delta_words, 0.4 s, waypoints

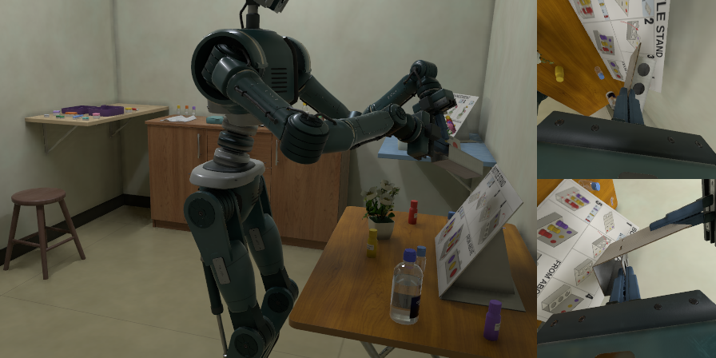R 468 233 1261, 83 39 40, 13 -83 54, 1. L 494 218 1357, 18 82 -54, 56 -54 -63, 1. Base. Camera 576, 1 25 97, 100 -2 0

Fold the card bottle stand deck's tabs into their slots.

R left 6 up 1 away 11 tipnear 10 ccw 5 tipright 5 close 1 L left 1 tipaway 0 close 1 B499500500
